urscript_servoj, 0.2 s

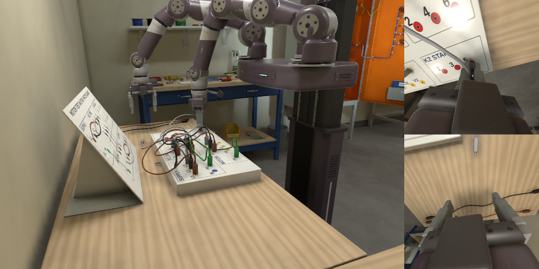R joints 21 59 11 74 -1 35 -113, 514 -365 941, 1 -1 -100, 100 5 1, 94. L joints -58 70 -5 91 1 23 28, 294 -192 890, -1 0 -100, -49 -87 0, 12. Torso joints 836. Base. Camera 635 876 1210, -29 -90 -31, -95 32 -3
servoj([0.3664, 1.0261, 0.1903, 1.2992, -0.0093, 0.6170, -1.9777]) # right
rq_move(1) # right
servoj([-1.0180, 1.2194, -0.0788, 1.5954, 0.0108, 0.4088, 0.4968]) # left
rq_move(223) # left
set_torso([0.836])
set_base([0.000, 0.000, 0.0000])

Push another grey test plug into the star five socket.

servoj([0.3674, 1.0305, 0.1877, 1.2934, -0.0085, 0.6221, -1.9792]) # right
rq_move(0) # right
servoj([-1.0182, 1.2462, -0.0743, 1.5745, 0.0077, 0.4001, 0.4994]) # left
rq_move(255) # left
set_base([0.000, 0.000, -0.0002])
